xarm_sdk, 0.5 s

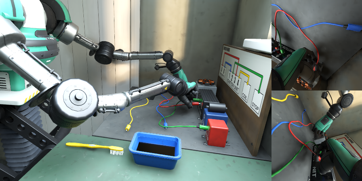R 652 51 36, 59 10 -80, 27 91 31, 0, tips 17 36 107, 19 53 108, 7 44 71, -10 40 63, -21 40 57. L 713 255 38, 80 36 -48, 17 63 76, 0, tips 18 -37 106, 20 -52 108, 7 -44 73, -10 -40 66, -21 -39 59. Base. Camera 362 -631 329, 7 95 -32, 100 -7 1
right.set_servo_cartesian([652.1, 50.7, 35.7, 158.7, 31.0, 152.4])
right.set_gripper_position(0)
right.move_thumb(17.2, 36.0, 107.0)
right.move_index(19.0, 52.7, 108.3)
right.move_middle(6.7, 43.8, 71.2)
right.move_ring(-9.7, 40.0, 63.1)
right.move_little(-21.0, 39.8, 56.7)
left.set_servo_cartesian([712.9, 255.1, 37.8, 122.1, 26.2, 129.4])
left.set_gripper_position(0)
left.move_thumb(18.3, -36.9, 106.1)
left.move_index(20.4, -52.0, 107.8)
left.move_middle(6.7, -43.7, 73.2)
left.move_ring(-9.8, -40.0, 65.6)
left.move_little(-21.2, -39.1, 58.8)
base.move(0.0, 0.0, 0.0)

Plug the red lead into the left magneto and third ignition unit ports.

right.set_servo_cartesian([655.6, 48.6, 37.9, 158.7, 31.0, 152.4])
right.move_thumb(21.2, 58.9, 91.5)
right.move_index(24.0, 31.6, 91.4)
right.move_middle(6.7, 43.9, 65.8)
right.move_ring(-9.7, 40.6, 57.8)
right.move_little(-21.0, 40.6, 53.2)
left.set_servo_cartesian([715.9, 255.8, 39.6, 122.0, 25.7, 129.4])
left.set_gripper_position(5)
left.move_thumb(19.1, -49.7, 99.6)
left.move_index(21.4, -40.3, 100.3)
left.move_middle(6.7, -43.7, 68.0)
left.move_ring(-9.8, -39.9, 60.4)
left.move_little(-20.3, -40.3, 54.1)
base.move(0.1, 0.0, 0.0)
